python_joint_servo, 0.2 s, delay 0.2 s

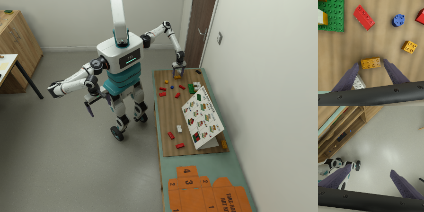R joints 66 87 -36 122 -74 116 -142, 304 -402 333, 0 0 -100, 0 -100 0, 128. L joints 84 102 -115 116 -104 62 -12, 256 491 43, 0 0 -100, -48 -88 0, 81. Torso joints 386. Base. Camera 1095 -690 1336, -42 46 -78, 71 70 3
right.servo_j([1.160, 1.526, -0.634, 2.126, -1.290, 2.022, -2.486])
right.gripper.move(0.128)
left.servo_j([1.466, 1.788, -2.010, 2.028, -1.811, 1.082, -0.207])
left.gripper.move(0.081)
torso.move(0.386)
base.move(0.000, 0.000, 0.000)

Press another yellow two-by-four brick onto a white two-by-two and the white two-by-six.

right.servo_j([1.160, 1.527, -0.634, 2.126, -1.290, 2.021, -2.486])
left.servo_j([1.445, 1.755, -2.038, 1.995, -1.811, 1.033, -0.203])
left.gripper.move(0.041)
